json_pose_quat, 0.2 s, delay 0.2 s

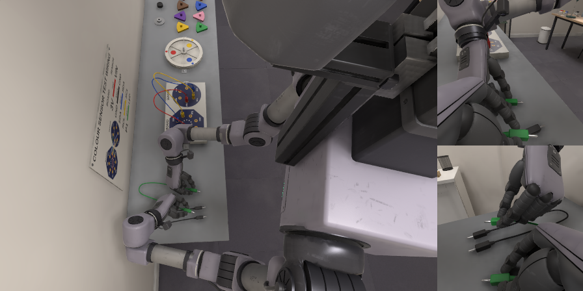R 314 -8 813, -61 8 -79, 31 94 -14, 1, tips 15 35 125, 22 60 127, 5 44 74, -11 40 66, -27 38 59. L 312 80 851, -62 -2 -79, -22 96 15, 1, tips 15 -34 124, 21 -56 126, 5 -45 64, -12 -42 57, -28 -39 52. Base. Camera 214 196 1812, 3 -38 -92, -98 -21 6
{"right": {"position": [0.314, -0.008, 0.813], "rotation": [0.326, -0.174, -0.929, 0.016], "gripper": 0.001, "thumb": [0.015, 0.035, 0.125], "index": [0.022, 0.060, 0.127], "middle": [0.005, 0.044, 0.074], "ring": [-0.011, 0.040, 0.066], "little": [-0.027, 0.038, 0.059]}, "left": {"position": [0.312, 0.080, 0.851], "rotation": [0.325, 0.128, -0.936, -0.034], "gripper": 0.001, "thumb": [0.015, -0.034, 0.124], "index": [0.021, -0.056, 0.126], "middle": [0.005, -0.045, 0.064], "ring": [-0.012, -0.042, 0.057], "little": [-0.028, -0.039, 0.052]}, "base": [0.000, 0.000, 0.000]}

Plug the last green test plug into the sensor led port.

{"right": {"position": [0.313, -0.010, 0.814], "rotation": [0.326, -0.175, -0.929, 0.020], "gripper": 0.000, "thumb": [0.016, 0.051, 0.119], "index": [0.020, 0.044, 0.120], "middle": [0.005, 0.044, 0.071], "ring": [-0.011, 0.040, 0.063], "little": [-0.027, 0.038, 0.056]}, "left": {"position": [0.311, 0.079, 0.864], "gripper": 0.000, "thumb": [0.016, -0.041, 0.123], "index": [0.021, -0.049, 0.123], "middle": [0.005, -0.044, 0.064], "ring": [-0.011, -0.041, 0.058], "little": [-0.027, -0.039, 0.053]}}
